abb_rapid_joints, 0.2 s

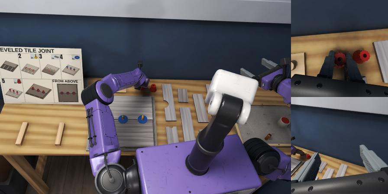R joints 147 122 77 144 61 76 -17, 417 -375 392, 94 16 -29, 23 -95 21, 94. L joints 107 8 42 70 95 28 30, 686 29 50, 52 -26 -82, -44 -90 0, 26. Torso joints 733. Base. Camera -183 236 1048, 60 -16 -78, -19 -98 6
T_ROB_R: MoveAbsJ [147.3,122.4,76.6,143.8,60.8,75.9,-16.6], vmax, fine, tool0;
T_ROB_R: g_MoveTo 94.0;
T_ROB_L: MoveAbsJ [106.8,7.7,41.8,70.4,95.3,28.4,29.6], vmax, fine, tool0;
T_ROB_L: g_MoveTo 26.2;
Set_torso [733.0];
Set_base [0.0,0.0,0.0];

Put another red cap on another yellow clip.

T_ROB_R: MoveAbsJ [147.4,122.2,76.7,143.9,60.8,76.1,-16.4], vmax, fine, tool0;
T_ROB_L: MoveAbsJ [119.2,13.2,36.4,88.4,89.6,24.7,42.1], vmax, fine, tool0;
T_ROB_L: g_MoveTo 21.8;
Set_torso [732.1];
